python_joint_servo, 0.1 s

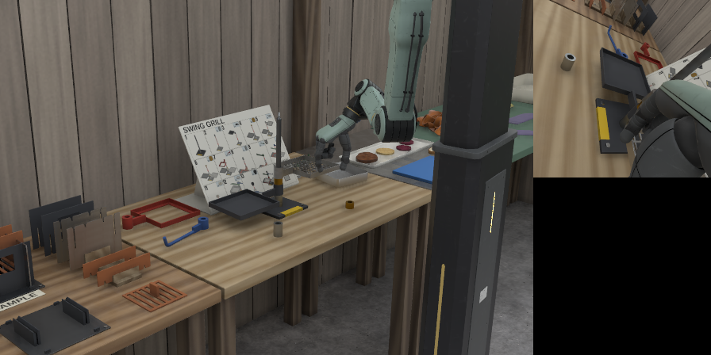R joints 47 6 92 37 -103 -91, 429 -198 144, -1 1 -100, 61 79 0, 35, tips 19 19 149, 20 94 150, 8 52 89, -13 48 80. Torso joints 797. Base. Camera -789 1688 887, 58 -74 -33, -79 -62 0
arm.servo_j([0.813, 0.111, 1.603, 0.651, -1.790, -1.595])
arm.gripper.move(0.035)
arm.move_thumb(0.019, 0.019, 0.149)
arm.move_index(0.020, 0.094, 0.150)
arm.move_middle(0.008, 0.052, 0.089)
arm.move_ring(-0.013, 0.048, 0.080)
torso.move(0.797)
base.move(0.000, 0.000, 0.000)

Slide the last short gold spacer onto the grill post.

arm.servo_j([0.847, 0.124, 1.604, 0.660, -1.818, -1.506])
arm.gripper.move(0.038)
arm.move_thumb(0.020, 0.017, 0.149)
arm.move_index(0.020, 0.095, 0.150)
